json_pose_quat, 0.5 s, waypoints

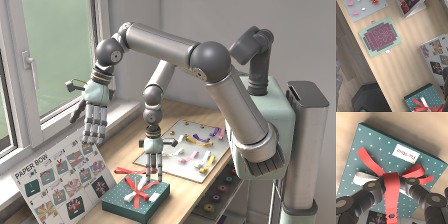R 404 -178 156, 1 11 -99, -6 99 11, 0, tips 0 -11 144, 23 77 145, 0 7 147, -23 78 145. L 589 196 551, 37 23 -90, 52 -85 0, 126, tips 0 76 145, 23 -74 147, 0 -74 147, -23 -74 147. Base. Camera 339 1318 1167, 0 -89 -45, -100 0 -1
{"right": {"position": [0.404, -0.178, 0.156], "rotation": [0.006, -0.029, 0.998, 0.056], "gripper": 0.000, "thumb": [0.000, -0.011, 0.144], "index": [0.023, 0.077, 0.145], "middle": [0.000, 0.007, 0.147], "ring": [-0.023, 0.078, 0.145]}, "left": {"position": [0.589, 0.196, 0.551], "rotation": [0.062, -0.939, -0.264, -0.213], "gripper": 0.126, "thumb": [0.000, 0.076, 0.145], "index": [0.023, -0.074, 0.147], "middle": [0.000, -0.074, 0.147], "ring": [-0.023, -0.074, 0.147]}, "base": [0.000, 0.000, 0.000]}

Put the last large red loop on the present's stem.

{"right": {"position": [0.404, -0.176, 0.144], "rotation": [-0.003, -0.053, 0.995, 0.090], "thumb": [0.000, -0.002, 0.141], "middle": [0.000, -0.009, 0.138]}}
